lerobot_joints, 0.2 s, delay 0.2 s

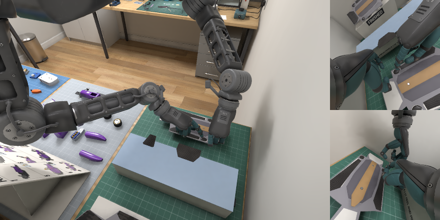R joints -7 21 -52 103 -41 -61 75, 377 -67 888, 23 -2 -97, 97 -9 23, 0, tips 33 78 95, 29 110 121, 6 40 64, -10 38 58. L joints 51 12 -85 64 79 -47 -46, 481 -57 910, 0 11 -99, 1 99 11, 17, tips 17 -25 107, 17 -69 108, 7 -44 74, -10 -40 66. Torso joints 731. Base. Camera 468 -461 1470, -27 62 -74, 92 38 -2
{"right_j1.pos": -7.0, "right_j2.pos": 20.9, "right_j3.pos": -51.7, "right_j4.pos": 102.8, "right_j5.pos": -41.4, "right_j6.pos": -60.9, "right_j7.pos": 74.9, "right_grip.pos": 0, "right_thumb_x.pos": 33.0, "right_thumb_y.pos": 78.4, "right_thumb_z.pos": 94.7, "right_index_x.pos": 28.9, "right_index_y.pos": 110.0, "right_index_z.pos": 121.5, "right_middle_x.pos": 5.6, "right_middle_y.pos": 40.1, "right_middle_z.pos": 64.0, "right_ring_x.pos": -10.0, "right_ring_y.pos": 37.6, "right_ring_z.pos": 58.4, "left_j1.pos": 51.4, "left_j2.pos": 11.7, "left_j3.pos": -85.3, "left_j4.pos": 64.4, "left_j5.pos": 78.8, "left_j6.pos": -47.3, "left_j7.pos": -45.6, "left_grip.pos": 18, "left_thumb_x.pos": 17.3, "left_thumb_y.pos": -24.5, "left_thumb_z.pos": 106.5, "left_index_x.pos": 17.1, "left_index_y.pos": -68.8, "left_index_z.pos": 108.0, "left_middle_x.pos": 6.6, "left_middle_y.pos": -43.9, "left_middle_z.pos": 73.7, "left_ring_x.pos": -10.1, "left_ring_y.pos": -40.3, "left_ring_z.pos": 65.6, "t1.pos": 731.3, "forward.pos": 0.0, "left.pos": 0.0, "turn_left.pos": 0.0}

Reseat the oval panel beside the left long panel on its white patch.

{"right_j1.pos": -6.1, "right_j2.pos": 20.4, "right_j3.pos": -51.3, "right_j4.pos": 100.5, "right_j5.pos": -41.3, "right_j6.pos": -59.5, "right_j7.pos": 75.5, "right_grip.pos": 0, "right_thumb_x.pos": 32.7, "right_thumb_y.pos": 77.9, "right_thumb_z.pos": 94.4, "right_index_x.pos": 28.8, "right_index_y.pos": 109.7, "right_index_z.pos": 121.3, "right_middle_x.pos": 5.6, "right_middle_y.pos": 40.1, "right_middle_z.pos": 63.9, "right_ring_x.pos": -10.0, "right_ring_y.pos": 37.7, "right_ring_z.pos": 58.3, "left_j1.pos": 51.4, "left_j2.pos": 11.7, "left_j3.pos": -85.3, "left_j4.pos": 64.3, "left_j5.pos": 78.8, "left_j6.pos": -47.3, "left_j7.pos": -45.6, "left_grip.pos": 18, "left_thumb_x.pos": 17.2, "left_thumb_y.pos": -24.4, "left_thumb_z.pos": 107.3, "left_index_x.pos": 16.7, "left_index_y.pos": -68.6, "left_index_z.pos": 108.1, "left_middle_x.pos": 6.5, "left_middle_y.pos": -44.0, "left_middle_z.pos": 73.3, "left_ring_x.pos": -10.0, "left_ring_y.pos": -40.3, "left_ring_z.pos": 65.7, "t1.pos": 731.3, "forward.pos": -0.1, "left.pos": 0.0, "turn_left.pos": 0.0}
